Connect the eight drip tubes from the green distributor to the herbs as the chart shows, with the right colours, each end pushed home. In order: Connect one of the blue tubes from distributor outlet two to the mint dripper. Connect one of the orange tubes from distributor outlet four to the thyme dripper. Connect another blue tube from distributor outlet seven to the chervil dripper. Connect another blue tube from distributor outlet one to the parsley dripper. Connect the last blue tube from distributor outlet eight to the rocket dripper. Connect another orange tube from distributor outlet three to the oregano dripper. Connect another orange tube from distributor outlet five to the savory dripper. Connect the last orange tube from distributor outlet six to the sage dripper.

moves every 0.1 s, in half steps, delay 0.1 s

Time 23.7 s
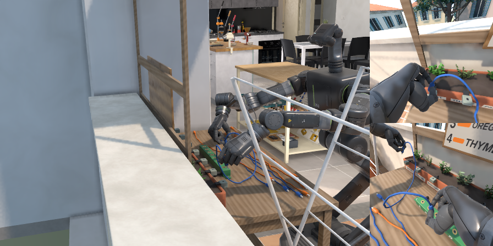C515 R535638659533586461423501436002t518534606i518558608m507545563r490543556l478542551e578616759 L528626576458586530569508572002t519466607i519443608m507455563r490457556l478459551e643594594

R487550486476500487500 L501530498523490515500t501490495
R496540499484500491500 L503518503516494511500
R499522504491500495500 L503508505509496506500e502504499
Rt501518489i504483488r500500499
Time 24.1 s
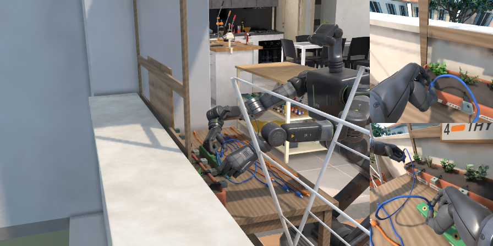C515 R532647653543575449424499435002t518534607i518558608m507545563r490543556l478542551e582621752 L526633574448575541564503577002t519466606i518443608m507455563r490457556l478459551e644600594

R501500502498502499500t500514492i503486492m500501498r500501498l500501499 L501498502
Rt499510494i502490494m500501499
hold
Rm500500501r500499500
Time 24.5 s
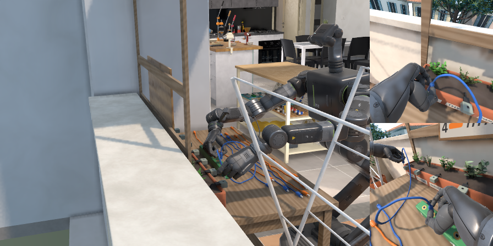C515 R532649653543573447423499436002t518534607i518558608m507546561r490544555l478543550e582623752 L526633574446574541563502578002t519466606i518443608m507455563r490457556l478459551e644599594

hold
L502496507
R503496505
hold
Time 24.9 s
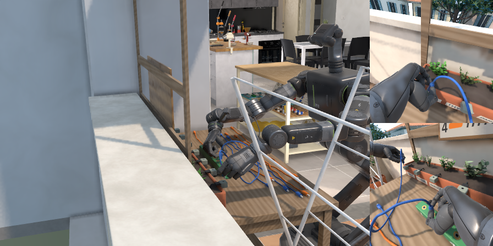C515 R532649653543573447423499436003t517534606i518558608m507546562r490543555l478543550e582623752 L526633575446574541563502578002t519466606i518443608m507455563r490457556l478459551e644599594

hold
hold
hold
hold
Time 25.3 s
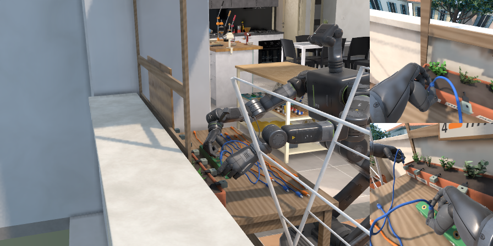C515 R532649653543573447423499436003t517534606i518558608m507546562r490543555l478543550e582623753 L526633575446574541563502578002t519466606i518443608m507455563r490457556l478459551e645599594

hold
R502500501499498498500 L498500506498500506500
R501506498 L494504507499500512500
R501508498499500498500 L496508505
R502508501 L499508502
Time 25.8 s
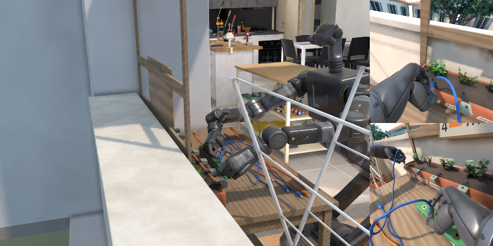C515 R532650653544573447424499435003t517534606i518558608m507546562r490543555l478543550e582623751 L525634575444572541563505578002t519466606i518443608m507455563r490457556l478459551e645600594

R503508503 L501506502t500490494
R503506503 L503506505
R501504502 L505504504
R501502502 L506502500
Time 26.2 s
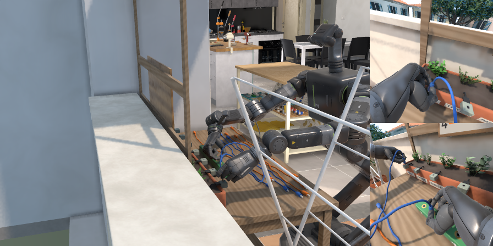C515 R532652653544572447424500436003t517534606i518558608m507546562r490543555l478543550e583624751 L525636575442571541563506578002t519466606i518442608m507455563r490457556l478459551e645602594

R501504502 L507504498
R501506502 L507506498t500489494i502511494
R501510502t502511495i502489493r499500501l500499501 L506510500t500486493i503513492
R501514502t502513493i503487491 L504512501t500484491i503515490
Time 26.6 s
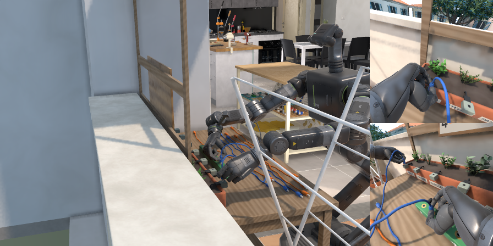C515 R532652652544572447424499435003t517534606i518558608m507546562r490543555l478543550e583624750 L526637575442571541563506578002t519466606i518442608m507455563r490457556l478459551e646602594

Rt502515492i503485490 L504512501t501482490i504517489
R501508502t502518490i504483489 Lt501480488i504519487
Rt502520488i504482487l501500500 Lt501478486i504520485
Rt502522487i504480486
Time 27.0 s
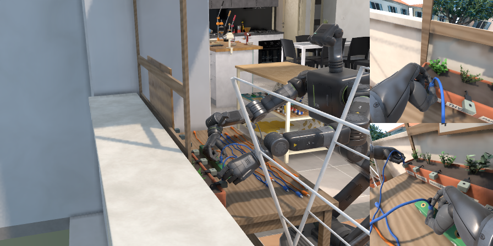C515 R531653653544572447424499436003t519534606i519558608m507546562r489543556l478542551e583624750 L526638575442570541563506578002t519466606i519442608m507455563r490457556l478459551e646603594

hold
hold
R503510503 L502510501
R503514503 L502514501
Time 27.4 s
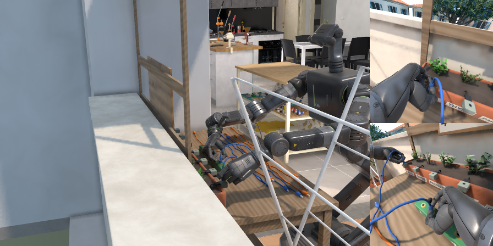C515 R531653653544572447424499436003t519534606i518558607m507546562r489543556l478542551e583624750 L526638575442570541563506578002t519466606i519442608m507455563r490457556l478459551e646603594

R503520503 L502520501
R503524503 L504524501
R503528503 L504528501
R503530503 L502532501499500498500
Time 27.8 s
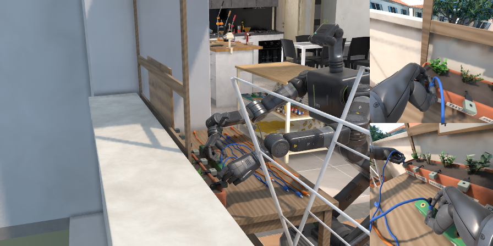C515 R531654653544572446423498436003t520534606i519558607m507546562r489543556l478542551e584624749 L526638574441570541562507578002t520466606i519442608m507455563r490457556l478459551e645604594

R503526503
L504524501
Rt499522486
Rt500522486i504480487
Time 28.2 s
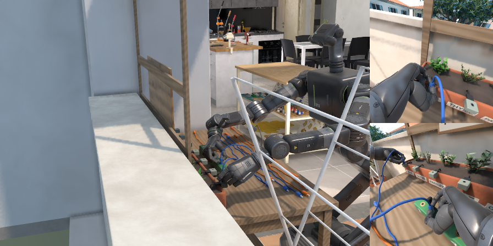C515 R531655653544572446424498436003t520534606i519558607m507546562r489543556l478542551e584625749 L526640574441570541562508578002t520466606i519442607m507455563r490457556l478459551e645604594

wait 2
R503514503t500516491i503485492 L501514502t500484491i503515491
R501506502t500505498i501495498 L501506502t500495498i501505498
R501502502t500499500i501500500 L501500502t500501500i501500500
R501496502t500499500i500502500 L503496503t500502500i500499500
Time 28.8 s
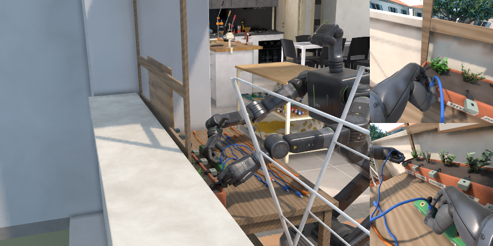C515 R531655653544572447424499436003t521533606i519557607m507546562r489543556l478542551e584624749 L526640574442571540563507578002t521466606i519442607m507455563r490457556l478459551e645604594

R501488504t499498500i499503500 L505488504t499502500i499497500
R498480508500500500500t499497500i499503500 L508480502t499503500i499497500
R497472510505502504500t499495500i499505500m500499502r500499502l500499501 L509476498497500497500t499505500i499494500m500501502r500501502l500501501
R499464510511502505500t498496500i499505501m500499506r501497503l500498504 L509474498490502491500t498503500m500501506r500501504l500501503
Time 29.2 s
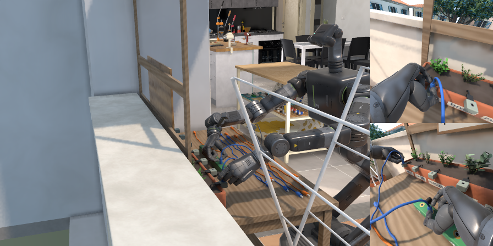C515 R530653653544573447423500436008t520530607i518561607m507545562r489543556l478542551e583624750 L527638574442571540562507578008t520470606i518439607m507455563r490457556l478459551e647603593

R497450510518504509500t498499500r500498506l501497504e481458507 L511470499483504485500r500502507l501502506
R492436514522506512500m500500506r500500504l501499505e479444507 L516464500480504482500m500500506
R489418524525506513500t499501500m500500505r500500503e477434508 L528458504478504482500t499500500m500500506r500500502
R487410540525506513500m500499505r500500502l500501503 L539456511479504480500r500500502l500500502
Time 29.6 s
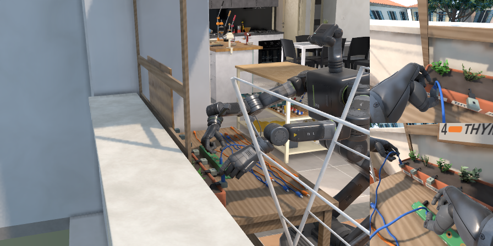C515 R529643656537582456421503439012t518528607i517565608m507544570r490541562l478539556e580617753 L530632572451581533565509576011t518472606i518435608m507456570r490459563l479461556e647598593

R486418560525506513500r500500502l500500502 L548468521479504480500r500500502
R482438580525506513500r500500502 L549478532479504480500r500501503l500500502
R482468597525504513500r500500502l501500501 L549492540479504480500m500500501r500500502e526478488
R482490603525504513500l501500501 L546500544479504480500l501500501e523480492
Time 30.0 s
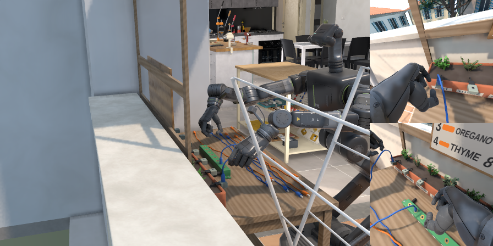C515 R525629669527592470418506443011t518528607i517565608m507543574r490541564l478539559e575606759 L539627576464591521568511572011t518472606i518435608m507456574r490460565l478461559e652592590

R484504605525504513500r500500501 L544506543481504480500
R486506606525506513500 L544510543481504480500
R488508606526506511500 L544512543479506480500
R486508606526506511500e502488563 L544510545479506480500
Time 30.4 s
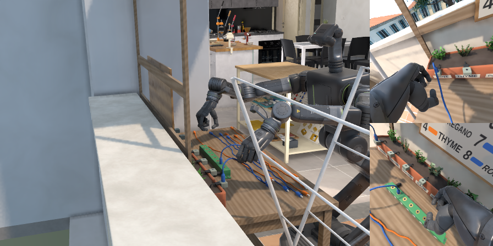C515 R521630691517598486415507447011t518528607i517565608m507543574r490541566l479539560e574604773 L549629584477597507572512569011t518472606i518435608m507457574r490459566l479461559e657589588

R486508606527506514500e504486561 L544510545479504480500
R485508608527506514500e506488562 L545510548479504480500
R486510606525504513500 L544510545479504480500
R485510608526504511500 L544512545479504478500
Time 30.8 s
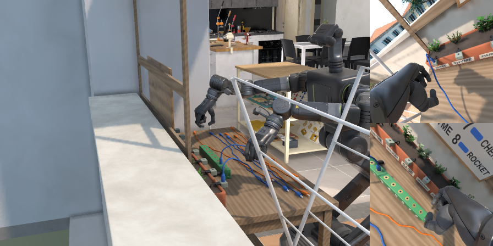C515 R517632713508600505412509453011t518528607i517565608m507543574r490541566l479539560e575602787 L558632593491599493575512565011t518472606i518435608m507457574r490459566l479461559e658588588

R486508606525506513500 L542510545479504480500
R485510608527506514500 L544510545479504480500e486486506
R486510606525506513500 L544510545479504480500e481488507
R486508606525506513500 L544510545479504480500
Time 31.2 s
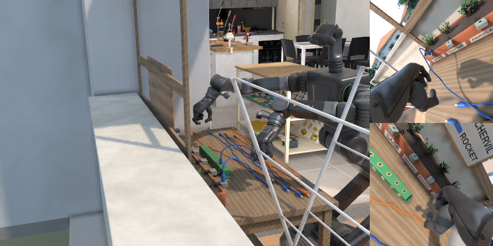C515 R514634736499597523410509458011t518528607i517565608m507543574r490541566l479539560e578601799 L568634601504597478579511561011t518472606i518435608m507457574r490459566l479461559e656587588

R486512604526506511500 L544518545479504478500
R484508603525506513500e522492548 L542516543479504480500
R486516604525506513500e524494548 L540522542479504480500
R487522602525506513500 L539528538479504480500
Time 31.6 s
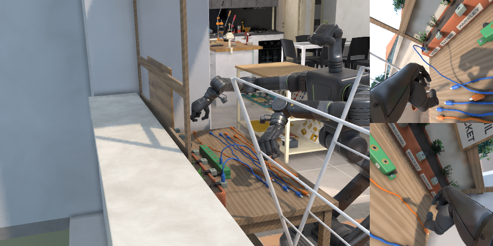C515 R510636758491591540407507463011t518528607i517565608m507543574r490541566l479539560e582601810 L577637609517591463582508557011t518472606i518435608m507457574r490459566l479461559e651586590

R488536598525506513500 L534538534479504478500
R485546593527506514500 L528544528479504478500
R487554586527506514500 L519552520481504480500
R489560578525506513500 L513556512480504482500e458518526
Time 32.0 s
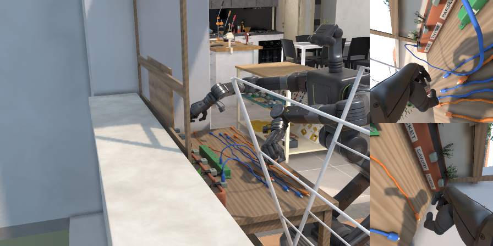C515 R507644778486581556405505468011t518528607i517565608m507543574r490541566l479539560e587602818 L583645615528581449584504553011t518472606i518435608m507457574r490459566l479461559e643588594

R490556566525506513500 L507552506479504480500
R492546552525506513500 L501540502479504480500
R495532534518504511500 L502526501485504486500
R499522520511502507500 L502518499491502494500
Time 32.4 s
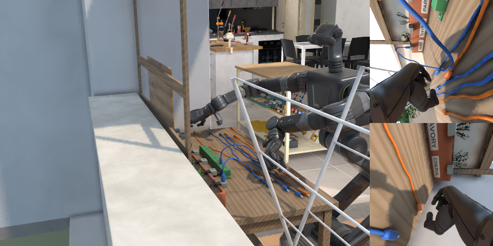C515 R504654792482569570404502473011t518528607i517565608m507543574r490541566l479539560e590607821 L585655616537569437586500551011t518472606i518435608m507457574r490459566l479461559e635592600

R501508511
hold
hold
hold
hold
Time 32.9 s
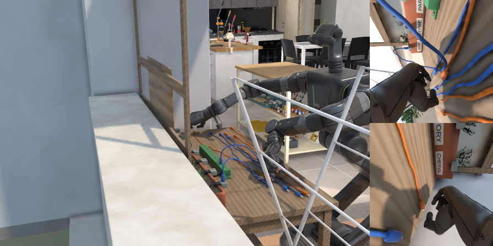C515 R504657794481567572404500473011t518528607i517565608m507543574r490541566l479539560e591608821 L585656615537567435586500550011t518472606i518435608m507457574r490459566l479461559e633593601

hold
L502500499
R501498496 L501500496
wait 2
R502496499 L502498499
